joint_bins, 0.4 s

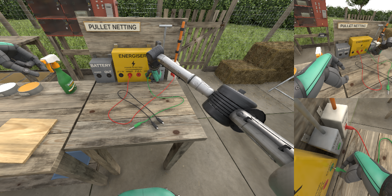R joints 84 12 -60 57 -138 83 -37, 741 -73 67, 51 52 -69, 2 -81 -59, 0, tips 14 37 124, 16 58 125, 7 45 63, -10 43 56, -22 41 51. L joints 50 87 -19 100 118 -63 21, 519 335 246, -2 -65 -76, -100 4 -1, 11, tips 15 -28 124, 15 -65 125, 6 -44 74, -10 -40 66, -21 -39 60. Torso joints 175. Base. Head -5 32. Camera 181 -8 421, 71 -7 -70, -9 -100 2

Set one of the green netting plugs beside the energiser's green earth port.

129 128 127 128 129 128 129 0 127 131 125 128 125 125 128 128 128 128 128 128 128 128 128 128 128 128 128 128 128 128 31 128 128 128 128 128 128 128 128 128 128 128 128 128 128 128 128 128 128 128 128 128
